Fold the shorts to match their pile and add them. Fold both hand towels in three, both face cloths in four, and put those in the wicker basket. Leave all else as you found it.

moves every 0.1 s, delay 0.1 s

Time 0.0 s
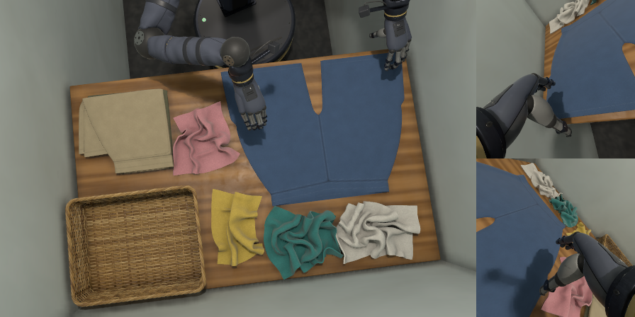C584 R513756315500600500541500409096t515488623i521606624m504606625r487607622l472604602e436747361 L616769363500600500459500591096t515512623i521394624m504394625r487393622l472396602e619776441

hold
R500497500 L500497500
R500490500e500491500 L500490500e500491500
R500482500e500482500 L500482500e500482500
R500476501e500477500 L500476501e500477499
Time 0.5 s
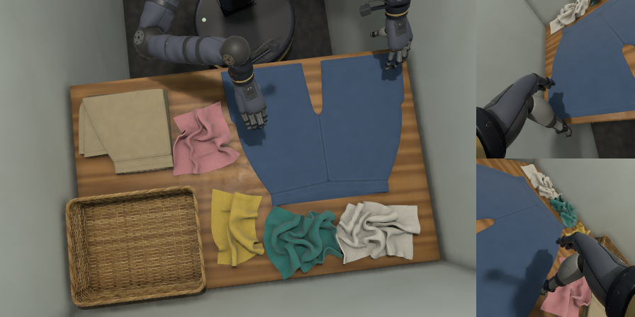C584 R514753315500600500541500409096t515488623i521606624m504606625r487607622l472604602e437745361 L616766363500600500459500591096t515512623i521394624m504394625r487393622l472396602e619775441

R500475501e501477499 L500475501e501477498
R500477500e501479499 L500477500e500478499
R500481500e499480501 L500481500e500480501
R500487500e498483502 L500487500e499484504
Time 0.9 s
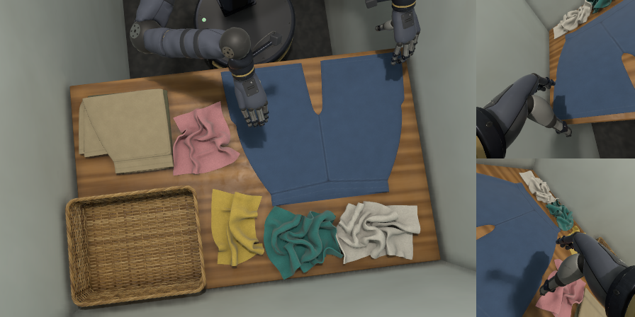C584 R514743315500600500541500409096t515488623i521606624m504606625r487607622l472604602e437735360 L616755363500600500459500591096t515512623i521394624m504394625r487393622l472396602e619765440

hold
hold
hold
hold
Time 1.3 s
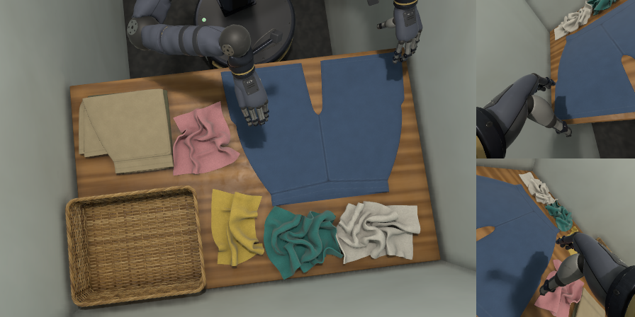C584 R513741315500600500541500409096t515488623i521606624m504606625r487607622l472604602e436731361 L616753363500600500459500591096t515512623i521394624m504394625r487393622l472396602e618761442

hold
hold
R501500501501500499500
R505501501502501497500
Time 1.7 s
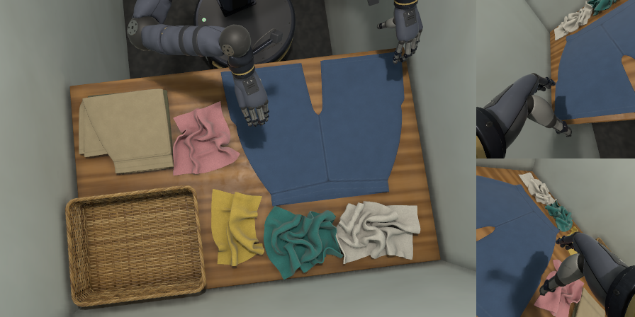C584 R514741315500600500541500409096t515488623i521606624m504606625r487607622l472604602e437731361 L616753363500600500459500591096t515512623i521394624m504394625r487393622l472396602e618761441

R509502501503502494500e501501500
R514502502505502490500
R518502503507503487500e500501500
R522502504509504485500e500500500
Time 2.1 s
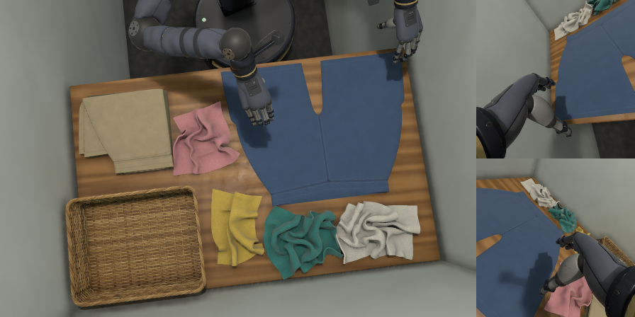C584 R519742316512599506539501408096t515488623i521606624m504606625r487607622l472604602e437732361 L616753363500600500459500591096t515512623i521394624m504394625r487393622l472396602e618761441

R525500504512506482500e501501500
R528499505514507479500e503503500
R531497505517509476500e501504501
R533493505521510474500e501504501
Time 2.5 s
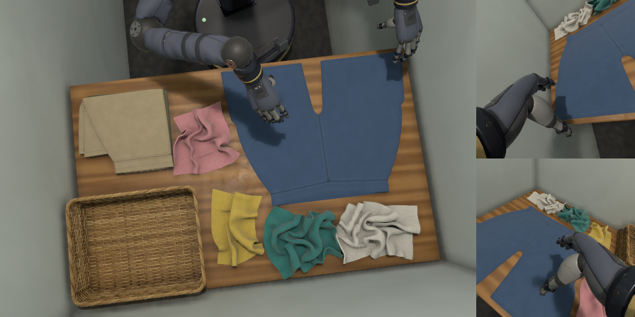C584 R531741318540589521532509405096t515488623i521606624m504606625r487607622l472604602e438733361 L616753363500600500459500591096t515512623i521394624m504394625r487393622l472396602e618761441

R533490504524512472500e503506501
R532486501528514470500e503506501
R529481497532515468500e503506501
R526477492535516467500e503506501
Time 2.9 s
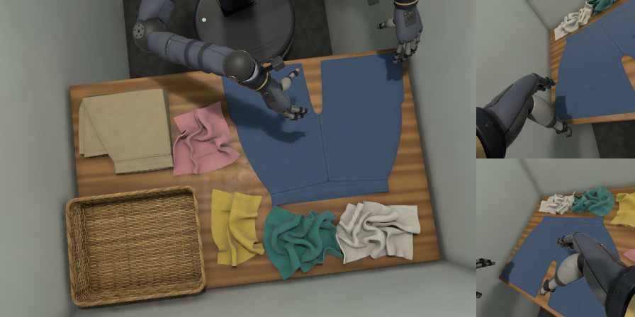C584 R547735320577552538523534409096t515488623i521606624m504606625r487607622l472604602e439735361 L616753363500600500459500591096t515512623i521394624m504394625r487393622l472396602e618761441

R521475486539518467500e503506501
R516474478543519466500e504506501
R509475469546519464500e504507502
R500478461549520463500e504507502
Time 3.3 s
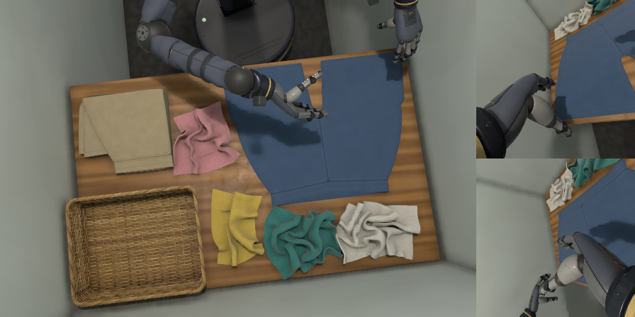C584 R556721312596485526528570435096t515488623i521606624m504606625r487607622l472604602e441737361 L616753363500600500459500591096t515512623i521394624m504394625r487393622l472396602e619761441

R491484453551520462500e504508502
R483491447553520461500e505507501
R476498444554520458500e506507501
R472502447552519454500e508507501
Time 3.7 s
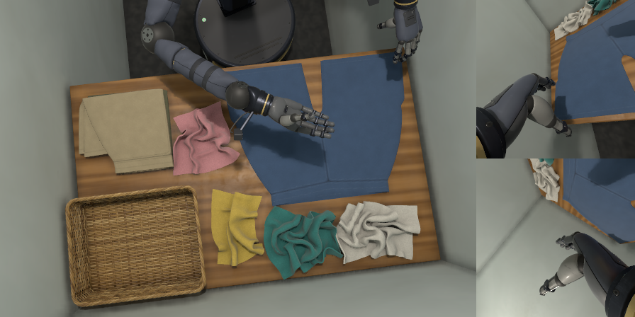C584 R550713289570437466561577483096t515488623i521606624m504606625r487607622l472604602e443740362 L616753363500600500459500591096t515512623i521394624m504394625r487393622l472396602e618761441

R473505454549518452500e511508501
R476507462546517452500
R482510473543515452500
R487516481541515454500e519506499
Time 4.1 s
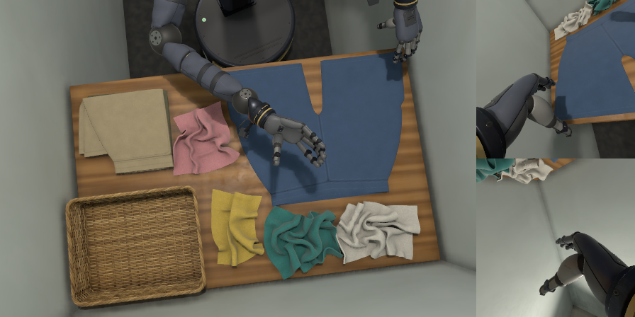C584 R537717268510454412598521500096t515488623i521606624m504606625r487607622l472604602e448744362 L616753363500600500459500591096t515512623i521394624m504394625r487393622l472396602e618761441

R492525490541515457500e519505499
R496532498541514459500e520505499
R500540504541514462500e519505500
R499541509540515467500e515501499
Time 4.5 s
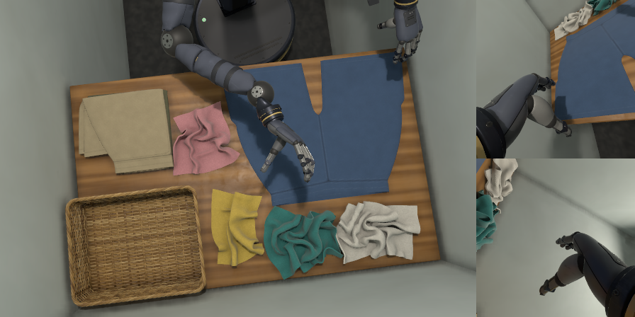C584 R532732263479519404590466474096t515488623i521606624m504606625r487607622l472604602e456746362 L616753363500600500459500591096t515512623i521394624m504394625r487393622l472396602e619761441

R496536511537513473500e508497498
R491526509532511478500e501493496
R486517506527509483500e495489495
R483510504524507487500e491487495
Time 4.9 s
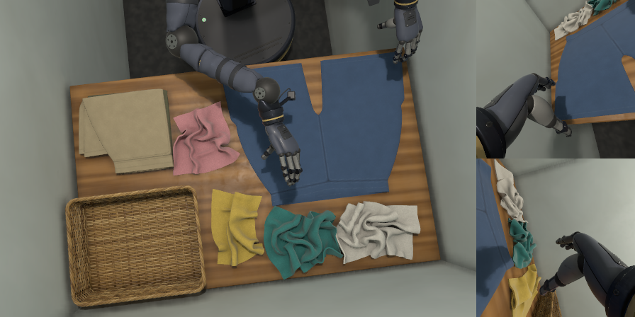C584 R530748268481571432566458438096t515488623i521606624m504606625r487607622l472604602e460746361 L616753363500600500459500591096t515512623i521394624m504394625r487393622l472396602e619761441

R482504503521505488500e489486495
R483500504518504489500e487487496
R485497505516503490500e487487496
R486496506515503491500e489488497
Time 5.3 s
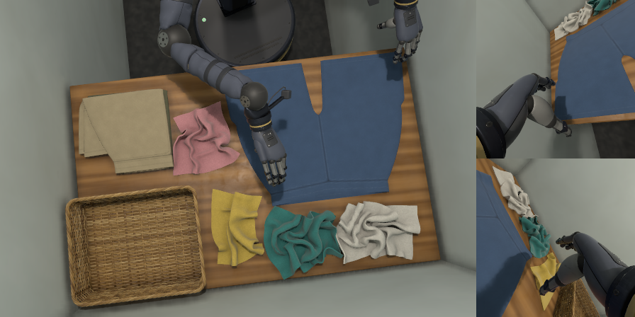C584 R523750271491590457555468423096t515488623i521606624m504606625r487607622l472604602e455740359 L616753363500600500459500591096t515512623i521394624m504394625r487393622l472396602e618761441

R488495506513502492500e490490498
R491495506511501493500e491491498
R493495506510501493500e493492498
R494495505509501494500e494493499
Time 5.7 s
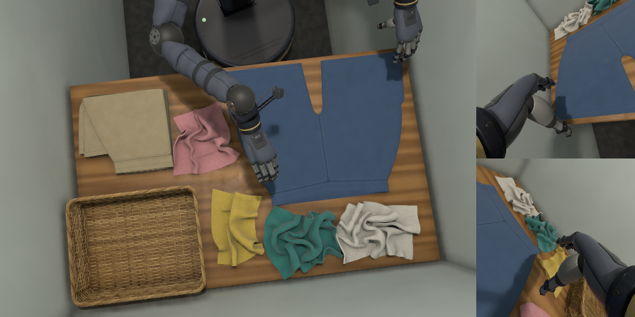C584 R519749274502597475549477416096t515488623i521606624m504606625r487607622l472604602e451736358 L616753363500600500459500591096t515512623i521394624m504394625r487393622l472396602e619761441

R495495505507501496500e496494499
R496496504505501497500e496495499
R498497503503500498500
R499499501502500499500
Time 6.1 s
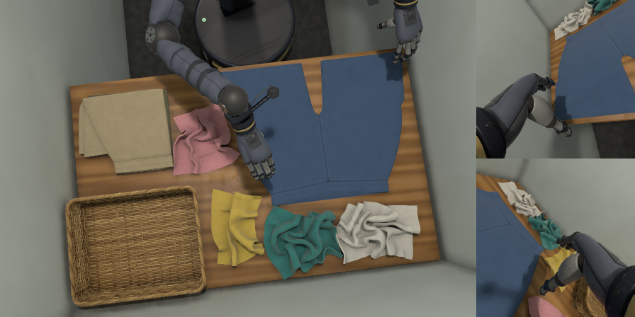C584 R517747277508598484547482413096t515488623i521606624m504606625r487607622l472604602e449733358 L616753363500600500459500591096t515512623i521394624m504394625r487393622l472396602e619761441

hold
R500500500
hold
hold
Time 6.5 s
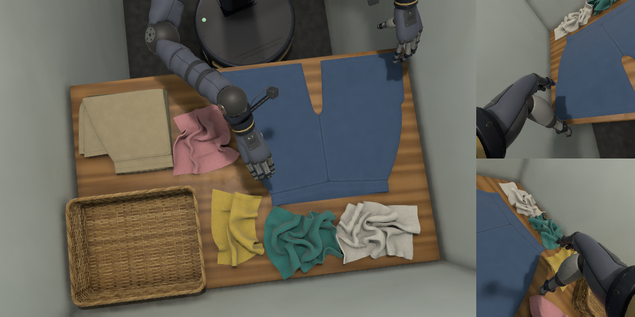C584 R517747277508599485547483413096t515488623i521606624m504606625r487607622l472604602e448733357 L616753363500600500459500591096t515512623i521394624m504394625r487393622l472396602e619761441

Rt500505501i500495501m500494500r500494500l500496502 L490500500499499500500t500495501i500505501m500506500r500506500l500504502
Rt500512501i500488501m500488500r500488500l500491505 L480500499498498499500t500489501i500512501m500512500r500512500l500509505
Ri500487501m500488500r500488500 L468501499497497498500t500489501i500513501m500512500r500512500
Rt500513500i500488500m500488500r500488500 L460501499497496498500t500487500i500512500m500512500r500512500
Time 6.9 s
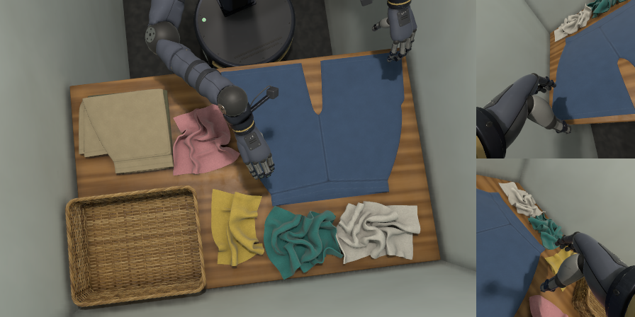C584 R517747277508599485547483413087t515496624i521597626m504598625r488598622l472599605e448733357 L611753363501600498457502590087t515505624i521403626m504402625r487402622l472401605e617762441

Rt500512500i500489500m500488500r500488500l501492503 L456501499496496498500t500488500i500511500m500512500r500512500l501508503
Rt500513500i500489500m500488500r500488500l501490502 L456501498496496498500t500488500i500511500m500512500r500512500l501509502
Rt500507500i500496500m500490500r500494500l501490502 L456501498496496498500t500495500i500502500m500501500r500506500l501509502e485500487
Rt500505500i500495500m500495500r500495500l500494500 L456501498496496498500t501480498i500509499m500504499r500505500l500508501e492494486
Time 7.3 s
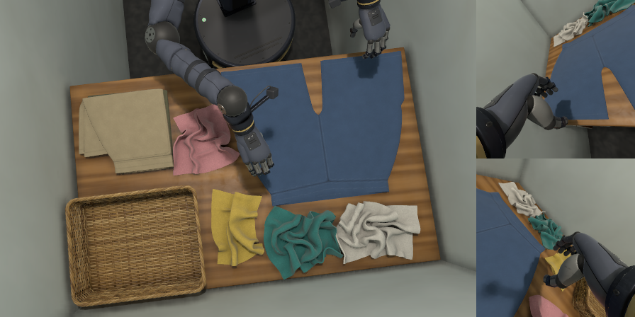C584 R517747277508599485547483413058t515510624i521583626m504584625r488584622l473588609e448733357 L592754362504600492452509587059t515490624i521417626m504416625r488416622l473412609e608765436

Rt500503500i500498500m500499500r500497500l500496500 L457500498496496498500t500496500i500503500m500504500r500503500e505482484
Rt500501500m500499500 L458500498496497498500i500504500m500505500r500503500e524459479
Rt500511499i500495499m500496499 L467501499497497498500m500503500e528451478
Rt502526495i500486498m500491498 L477502500499497499500m500501500e518459481
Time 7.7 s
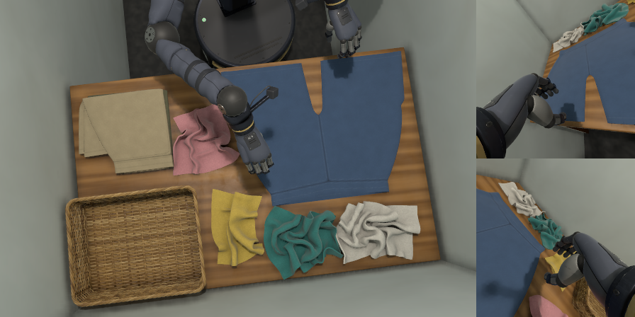C584 R517747277508599485547483413052t515514624i521581626m504580625r488580622l473582609e448732357 L574754361509599486447517583049t515484624i521421625m504420625r488420622l473418610e611756429

Rt500499500i500499500m500499500 L487501500m500501500e507475488
Rm500503501 L495499500500500501500
Ri500508501
hold
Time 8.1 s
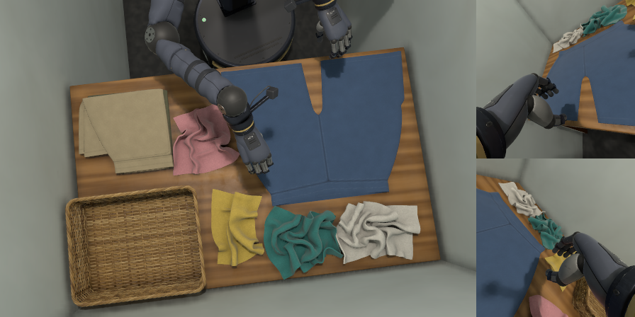C584 R517747277508599485547483413045t515518624i521577625m504578625r488580622l473582609e448733357 L569754361510598485446517582050t515486624i521421625m504421625r488420622l473418610e616744423

L501501500
L502507499502500501500
L503515497504499503500
L506525495506498504500
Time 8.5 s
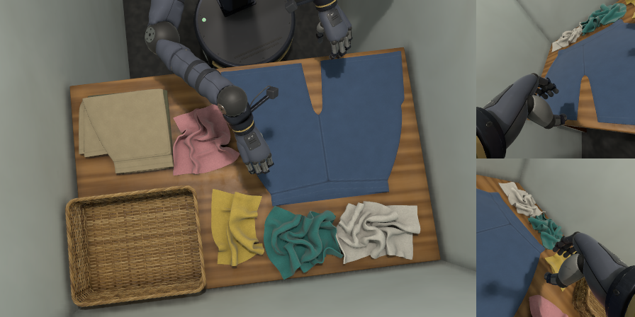C584 R517747277508599485547483413051t515514624i521579625m504580625r488580622l473582609e448733357 L569756361508599487446515582050t515486624i521421625m504421625r488420622l473418610e616745424

L508532494508498505500
L507530494508498505500
L505522496506499504500
L502512498503499503500
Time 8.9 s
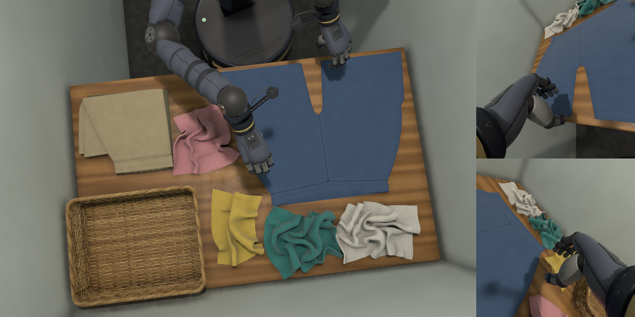C584 R517747277508599485547483413051t515514624i521579625m504580625r488580622l473582609e448733357 L572768359502600499442502582050t515486624i521421625m504421625r488420622l473418610e615750427

hold
hold
hold
Le497505501
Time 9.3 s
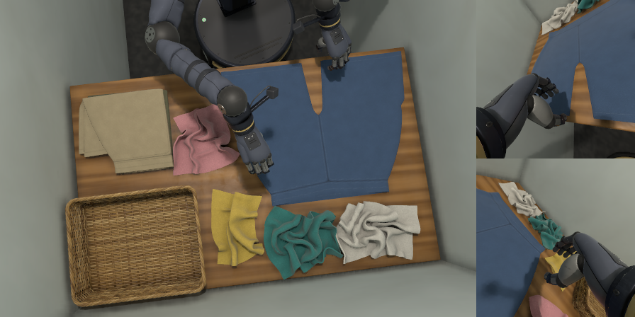C584 R517747277508599485547483413051t515514624i521579625m504580625r488580622l473582609e448733357 L572770358500600500442500581050t515486624i521421625m504421625r488420622l473418610e615751428

Le485518503
L499500500e474530507
Le468533508
Le465531508
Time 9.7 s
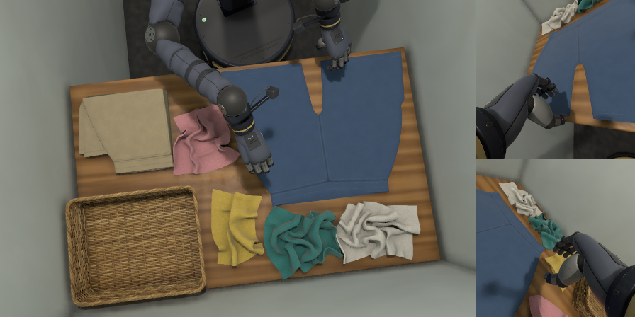C584 R517747277508599485547483413051t515514624i521579625m504580625r488580622l473582609e448732357 L572770358499600500442499581050t515486624i521421625m504421625r488420622l473418610e609758429

Le463528507
Le461524507
Le461520507
L500500501e475512505
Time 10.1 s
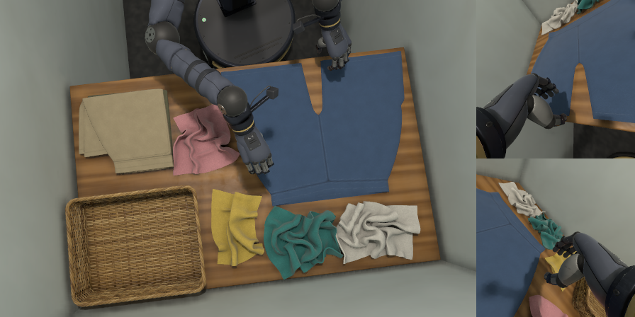C584 R517747277508599485547483413051t515514624i521579625m504580625r488580622l473582609e448733357 L572770358499600500442499581050t515486624i521421625m504421625r488420622l473418610e593770432

Le491505502
hold
hold
hold
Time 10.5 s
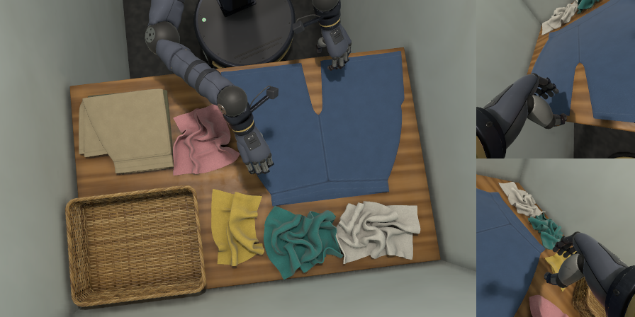C584 R517747277508599485547483413051t515514624i521579625m504580625r488580622l473582609e448733357 L572770358500600500442500581050t515486624i521421625m504421625r488420622l473418610e587773434

B500500497
B500500488
B500500472
R498500500 B500500455
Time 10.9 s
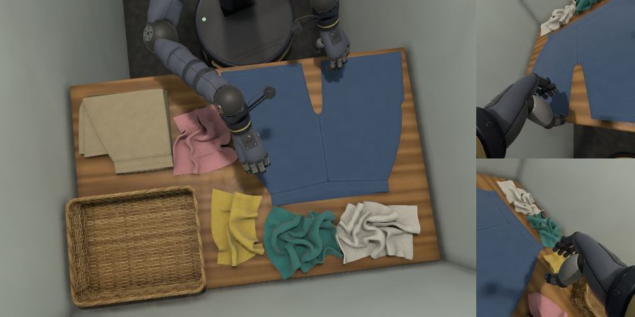C584 R513747277507599485545483412051t515514624i521579625m504580625r488580622l473582609e447733358 L570770357500600500444500583050t515486624i521421625m504421625r488420622l473418610e586773433

R496500500 L497499499 B500500442
L497499499500501499500 B500500435
B500500431
R500499501 B500500432
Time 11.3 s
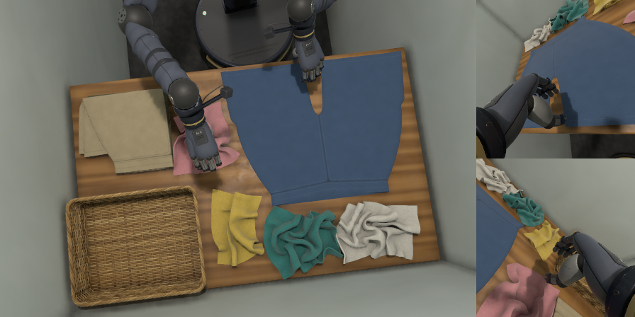C584 R478747279505599484529483406051t515514624i521579625m504580625r488580622l473582609e429733370 L548770348500600500460500591050t515486624i521421625m504421625r488420622l473418610e579773421

B500500437
B500500446
R501500500 B500500459
R502500500 B500500475
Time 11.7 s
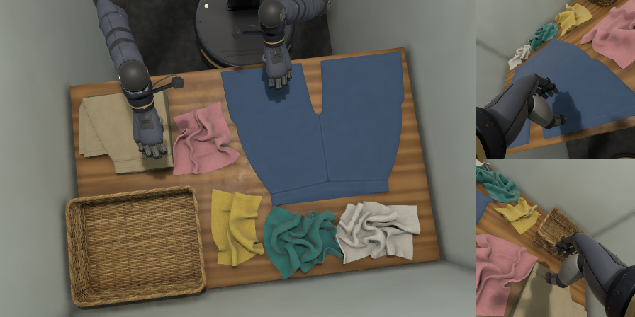C584 R443747288502599483511483402051t515514624i521579625m504580625r488580622l473582609e411733387 L525770344501600500477500597050t515486624i521421625m504421625r488420622l473418610e568773409

R503500499 L502500500 B502500491
R504500499 L503500500500499501500 B511500500
B525500502
R501502497500500500500 B540500501
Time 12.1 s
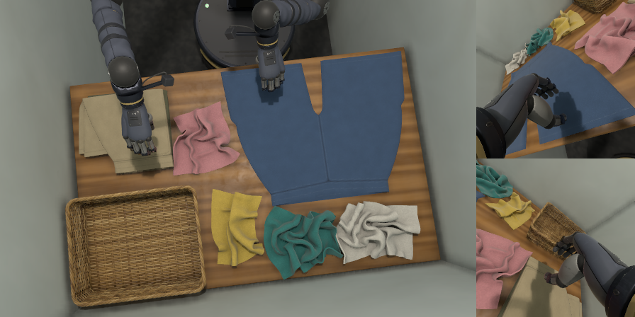C584 R439746288502598482509482402051t515514624i521579625m504580625r488580622l473582609e408733390 L522770341500600500479500598050t515486624i521421625m504421625r488420622l473418610e565773405

B550500501
B556500501
R500500499 B555500501
B549500501
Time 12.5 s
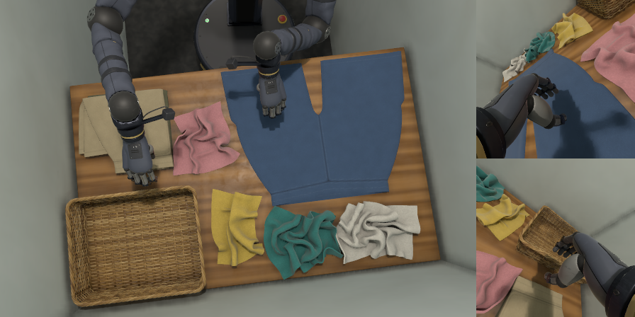C584 R440747265502598483509483402051t515514624i521579625m504580625r488580622l473582609e408733370 L522770318500600500478500598050t515486624i521421625m504421625r488420622l473418610e565773385

B539500501
B525500500
B509500501
L500498504 B501500507
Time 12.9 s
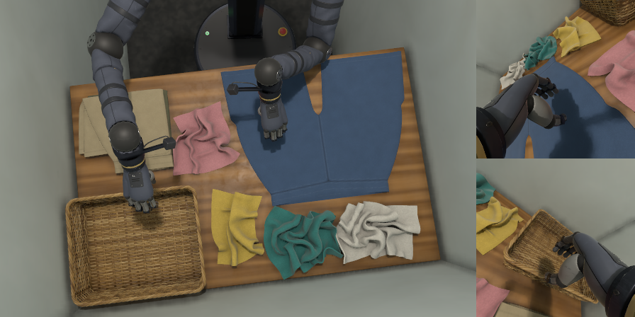C584 R440748249502599483509483402051t515514624i521579625m504580625r488580622l473582609e409733352 L523771303500600501478499598050t515486624i521421625m504421625r488420622l473418610e566773368

B499500516
B499500528
R502503497 L502502498 B500500538
R503501498 L502501499 B500500547
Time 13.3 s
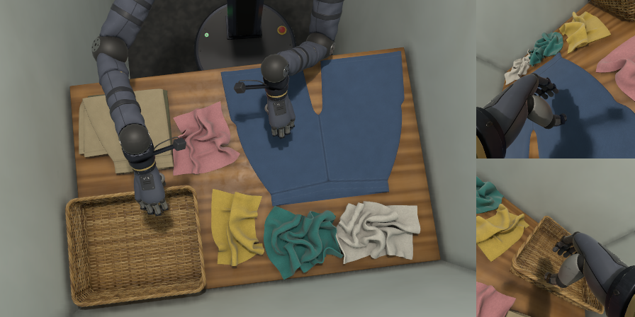C584 R451747247503598483515482403051t515514624i521579625m504580625r488580622l473582609e412733348 L531770305500600500472500596050t515486624i521421625m504421625r488420622l473418610e569773370

B500500555
B500500563
R501499501 L501499501 B500500569
B500500574
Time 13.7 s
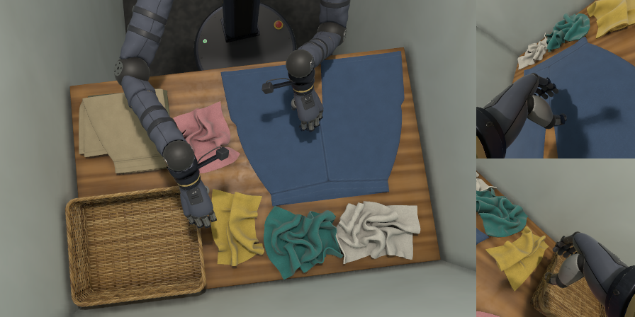C584 R485747240506598483531482407051t515514624i521579625m504580625r488580622l473582609e428733333 L553770311500600500456500590050t515486624i521421625m504421625r488420622l473418610e579773380

R501500500 L501500500 B500500578
B500500580
B500500581
B500500581
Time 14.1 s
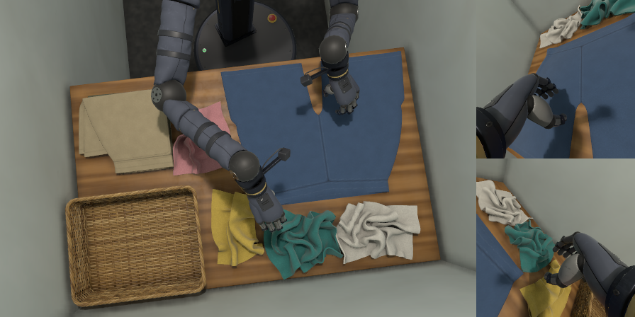C584 R531747239509598485552483417051t515514624i521579625m504580625r488580622l473582609e454733316 L581770324500600500437500577050t515486624i521421625m504421625r488420622l473418610e589773397

B500500579
B500500575
B500500570
B500500564
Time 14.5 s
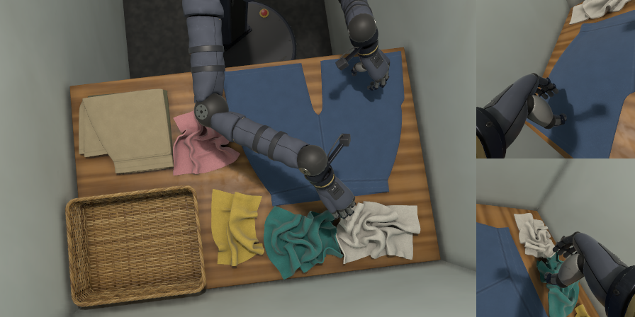C584 R576747249512598488570483431051t515514624i521579625m504580625r488580622l473582609e483733306 L604770343500600500421500561050t515486624i521421625m504421625r488420622l473418610e596773417

B500500557
R499500500 B500500548
B500500539
R498500499 L499500499 B500500530
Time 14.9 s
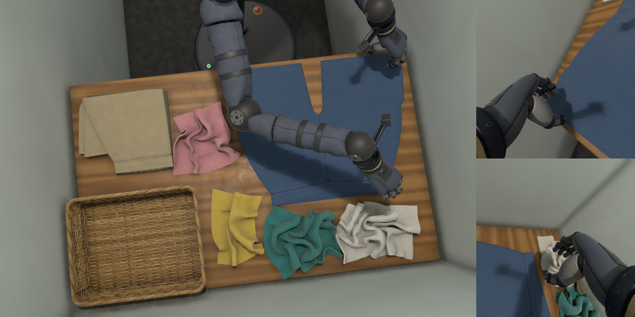C584 R605747262514598490580483443051t515514624i521579625m504580625r488580622l473582609e505733303 L618770359500600500412500547050t515486624i521421625m504421625r488420622l473418610e597773432

B500500520
B500500509
R498500499 L499499499
hold
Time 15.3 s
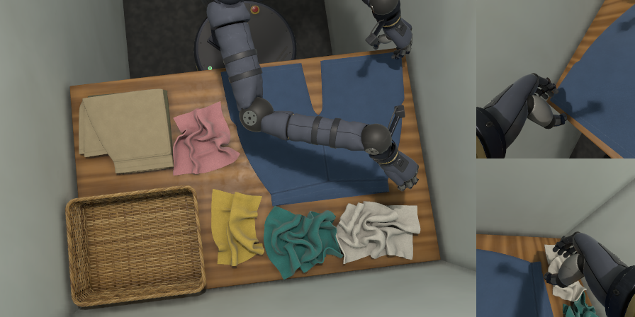C584 R613747267515598491583483447051t515514624i521579625m504580625r488580622l473582609e514733303 L621770365500600500409500542050t515486624i521421625m504421625r488420622l473418610e597773437

L499500500
hold
hold
hold
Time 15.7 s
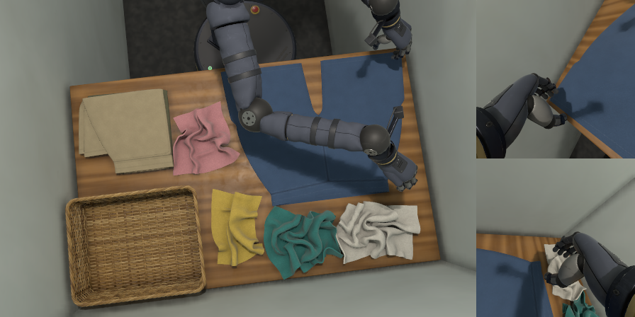C584 R613747266515598491583483447051t515514624i521579625m504580625r488580622l473582609e513733303 L621770364500600500410500543050t515486624i521421625m504421625r488420622l473418610e597773437

R501508498500499501500 L504502500500497500500
R503517495501497502500 L508505500500494500500
R506528493502495503500 L514509499500490500500
R508534491502494504500 L518512499500486500500
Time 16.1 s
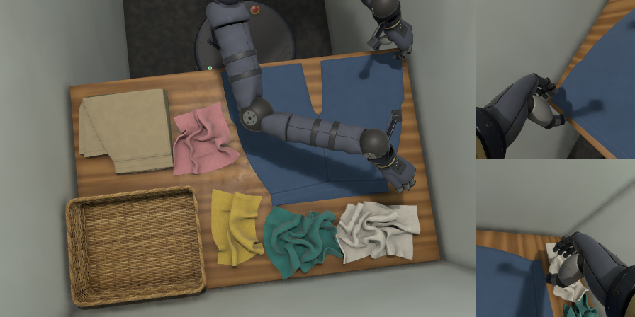C584 R613752265513599492585485449051t515514624i521579625m504580625r488580622l473582609e514734304 L623772364500600500407500537050t515486624i521421625m504421625r488420622l473418610e597773437

R508537490502493505500 L518512499500484500500
R508536490502492505500 L517512500500484500500
R507533492502492505500 L515512500500483499500e504495496
R506530494502493505500 L512511500500483499500e508493496
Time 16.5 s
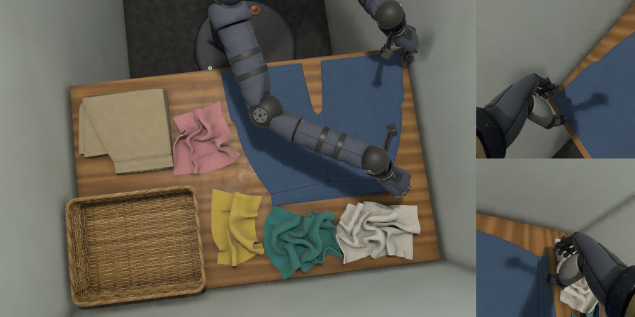C584 R617768261506600497591493459051t515514624i521579625m504580625r488580622l473582609e521735306 L631777364499600500401499514050t515486624i521421625m504421625r488420622l473418610e596773435

R504525496502493504500 L509510500500485500500e505495495
R502521498502494503500 L505510500500488500500e503496496
R500518499501497502500 L501508500500493500500e504497500
R500517499 L500508500e505499503
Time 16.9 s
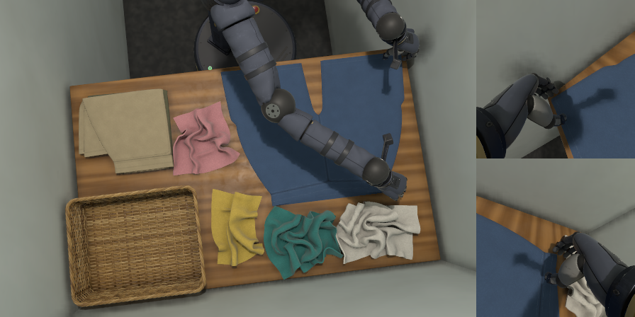C584 R618779259500600500595500468051t515514624i521579625m504580625r488580622l473582609e529734310 L634782364500600500400500494050t515486624i521421625m504421625r488420622l473418610e598771433

R500517500 L500509501e502501504
R500516501 L500510500
R500513500 L500509500
R500508500 L499507500
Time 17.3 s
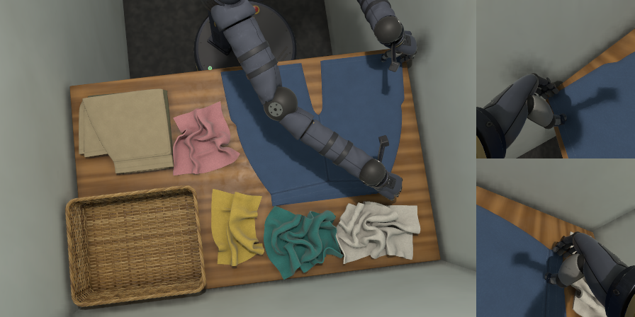C584 R618786259500600500595500468051t515514624i521579625m504580625r488580622l473582609e530735311 L634786364500600500400500493050t515486624i521421625m504421625r488420622l473418610e599771435

R500504500 L500504500
hold
hold
hold
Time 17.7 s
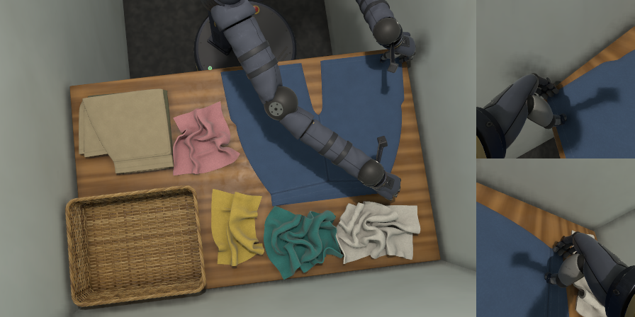C584 R618787259500600500595500468051t515514624i521579625m504580625r488580622l473582609e531736312 L634787364500600500400500493050t515486624i521421625m504421625r488420622l473418610e599771435

hold
R500501500 L499501501
R500502500 L499503501
R500503500 L500503500
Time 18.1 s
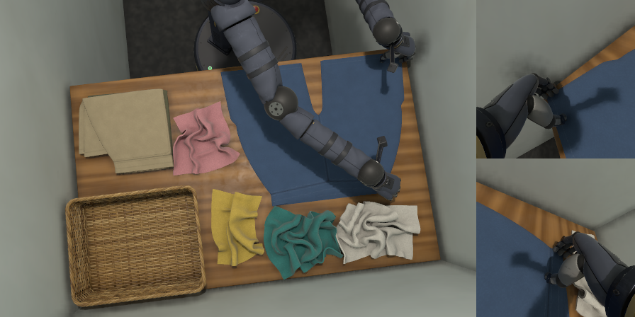C584 R618788259500600500595500468051t515514624i521579625m504580625r488580622l473582609e531736312 L634788364500600500400500493050t515486624i521421625m504421625r488420622l473418610e598772435

R500503500 L500503500
L500502500
hold
R500502500
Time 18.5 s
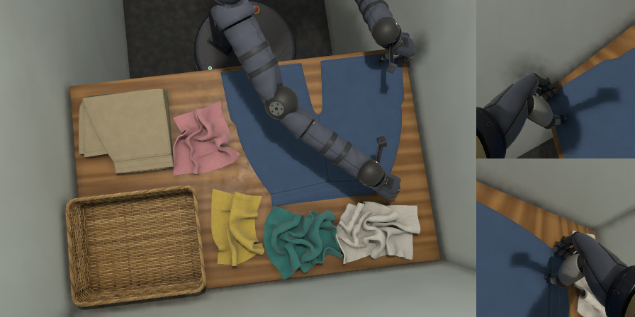C584 R618788259500600500595500468051t515514624i521579625m504579625r488580622l473582609e531736312 L634789364500600500400500493050t515486624i521421625m504421625r488420622l473418610e598772436

hold
hold
R498502501t500501500r500496500l500496500 L499501500t500498500i500502500m500502500r500503500l500502500
R497502501t501515498i500493499m500496499r500494500l500494500 L498502499t501486498i500508499m500504499r500506500l500506500
